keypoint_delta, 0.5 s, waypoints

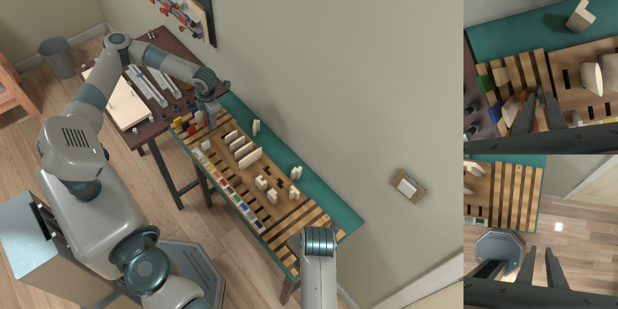R 141 1032 252, 0 100 0, 59 0 -81, 21. L -157 1170 898, -1 100 0, 52 0 -86, 23. Base. Camera 1200, -5 84 53, 100 6 0

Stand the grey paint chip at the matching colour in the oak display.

R501500500499499499498499499 L498509499503500502503500502 B501500500
